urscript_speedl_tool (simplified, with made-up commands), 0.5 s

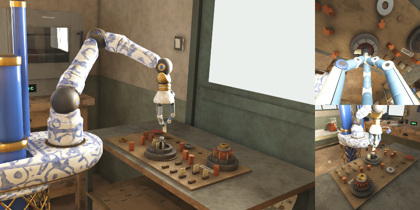R 48 427 1490, 5 100 -6, 55 -7 -83, 3, tips 0 -16 147, 6 2 145, -6 2 145. Base. Camera 583, 1 23 97, 100 -5 0

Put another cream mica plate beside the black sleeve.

speedl(in_tool([0.001, -0.067, 0.106, -0.02, -0.05, 0.59]), a=5)
rq_move(240)
set_thumb([0.000, 0.000, 0.000])
set_index([0.000, 0.000, 0.000])
set_middle([0.000, 0.000, 0.000])
set_base([0.000, 0.000, 0.000])
